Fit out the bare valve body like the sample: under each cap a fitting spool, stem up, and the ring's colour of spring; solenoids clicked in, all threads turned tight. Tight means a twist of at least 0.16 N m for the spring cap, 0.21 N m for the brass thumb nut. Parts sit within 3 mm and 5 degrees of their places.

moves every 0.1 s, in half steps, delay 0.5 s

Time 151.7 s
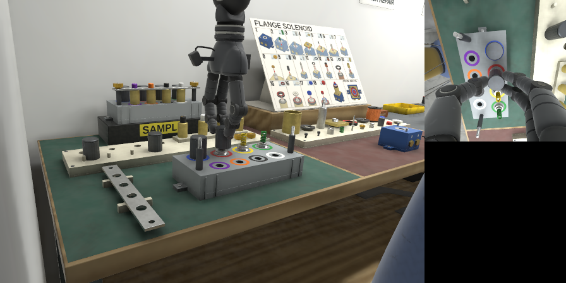C517 R507541409500600500462499593025t500475676i515523678m485524678e590381422

R495506497
R496506495
R499506497
R501508498
R499506497
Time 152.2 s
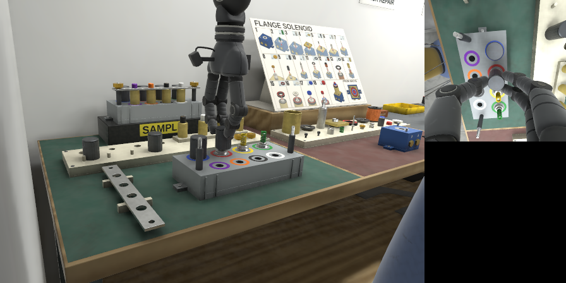C517 R507541409499600500462499593025t500475676i515523678m485524678e590381422

hold
R499498497
hold
hold
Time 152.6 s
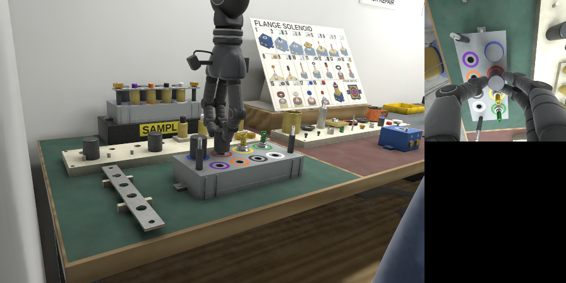C517 R507543409500600502462499593025t500475676i515523678m485524678e588382422

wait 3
R499498497500522500500
R499498497500548500500
R497498496500570500500e515546550
R496498498500584500500
R498498499500594500500
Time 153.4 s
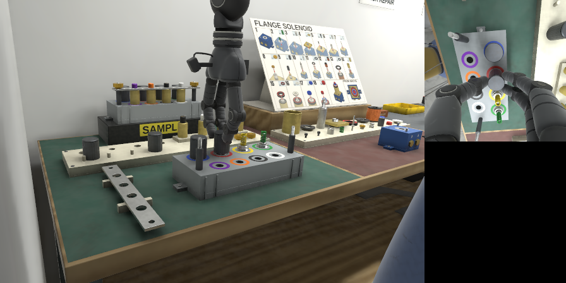C517 R507544410500600502462498593025t500475676i515523678m485524678e588383422

R496498498501598498500
R496498498501598498500
R498498499500598500500e506526523
R498498499500598500500
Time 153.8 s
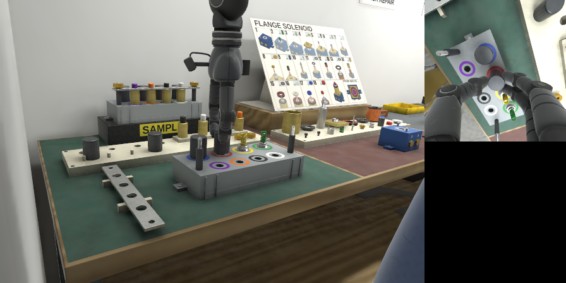C517 R506544410500600501503499600025t500476676i515523678m485524678e590387427

R498498499501596498500
R498498499501596498500e509528522
R500498500502596501500
R501498498502594501500e513526523
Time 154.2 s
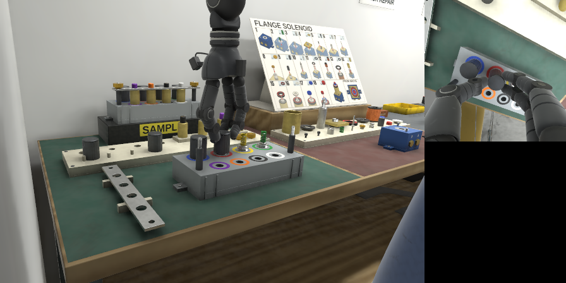C517 R506544410502600500570499571025t500475676i515523678m485524678e591394434

R501498498500592500500
R501498498500594500500e511526522
R501498498500594500500
R502498496501592498500e510526519
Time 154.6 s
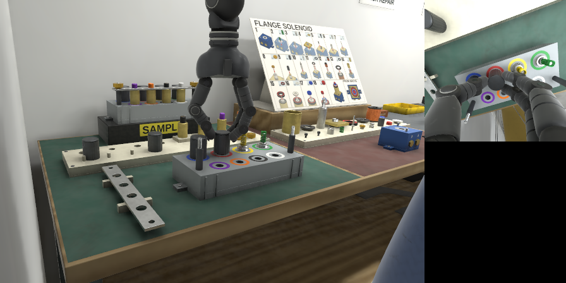C517 R506544410502600499600498504025t500475676i515523678m485524678e593400439

R502496496501592498500
R502496496500594500500e513524518
R502498496500594500500
R503498495500594500500e510524516
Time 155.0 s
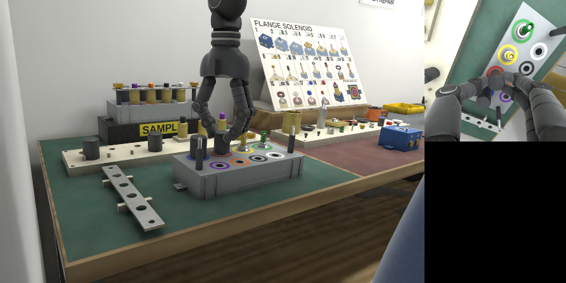C517 R507544411501600498578498437025t500475676i515523678m485524678e596405444

R503496495500592500500
R503496495498594499500e509522514
R503498495498594499500
R501496494500592500500e503520511
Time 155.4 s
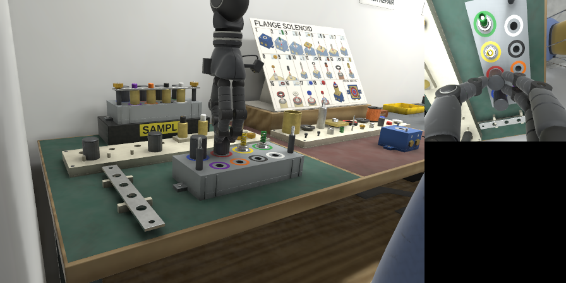C517 R507544411499600498517498401025t500475676i515523678m485524678e599410447

R501496494501588498500
R501498494501586498500e498500499
R501496494500588500500e499496497
R499496493500592500500
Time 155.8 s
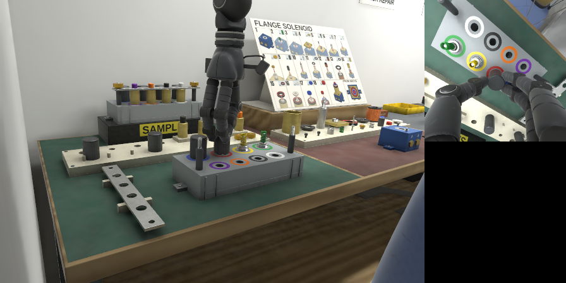C517 R507544411498600498447497415025t500475676i515523678m485524678e601415450

R498498495500594500500e500518509
R498496495500594500500
R498496495500582500500e497512505
R497496496500546500500
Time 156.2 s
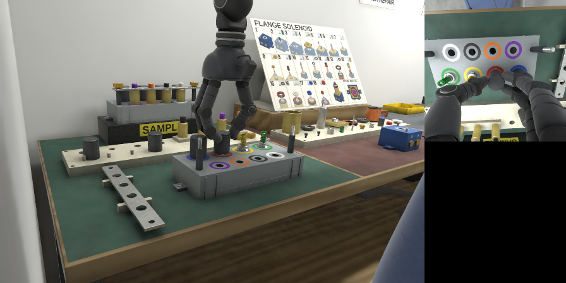C517 R508544410498600499405498467025t500475676i515523678m485524678e601417451

hold
hold
R499490497500500500500t500512496i500490497m500491497
R499486497500496500500t500506499i500495499m500496499
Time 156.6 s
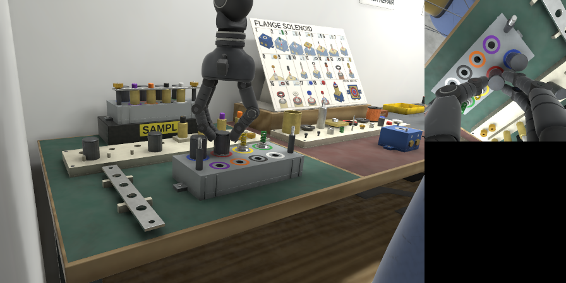C517 R507544410498600501407498537025t500475676i515523678m485524678e600419452

R499482497500476500500t500499500i500500499m500501500
R499478497500452500500t500499500i500502500m500502500
R501484498500430500500t500498499i500503500m500503500e508484493
R500496500501414498500i500504500e504484493
